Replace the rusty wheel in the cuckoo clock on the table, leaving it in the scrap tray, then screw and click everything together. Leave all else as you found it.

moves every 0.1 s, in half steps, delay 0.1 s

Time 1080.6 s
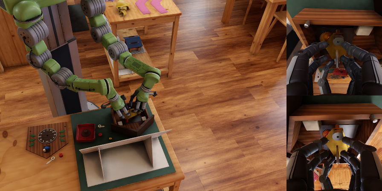C546 R481794506537592511472500596028t519478646i518522647m482522647r482478646e391757535 L495794510462592489528500404027t518521647i518478647m482478646r482522646e469738574

R478498512i500501500 L518498490t500501500
R476502502t500505499 L521498504i500507498
R476502499t500507499 L523498508i500510498
R476504496t500508498 L523498508t500501500i500512497
R480506492t501507499i500501500 L519500509i500513497
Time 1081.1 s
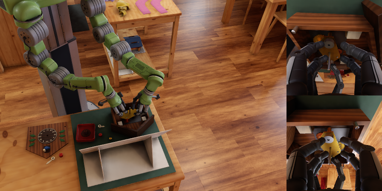C546 R476793508538592510471501596031t518475647i518521646m482522647r482478646e387758536 L499794508462592489528501404035t518521646i518471648m482478646r482522646e472736573

R493504472t501505499 L507500528i500512497
R507500455 L490500546
R515498467t500499500 L480498536i500499501
R517498494t500497501 L478498512i500495502
R519496507 L477498498
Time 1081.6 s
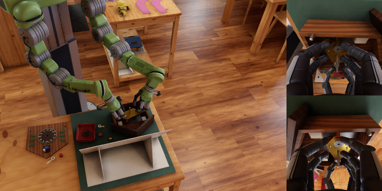C546 R476795501537592511471500596027t519481646i518523647m482522647r482478646e389757533 L499794514463592488528499404024t518523646i518483645m482478646r482522646e470739578

R521496506 L474500495t500499500
R521500504i500496500 L474504498
R520502508i500494500 L479508494i500499500
R508502527i500493499 L489508473
R491502544i500492499 L503506456t500500501
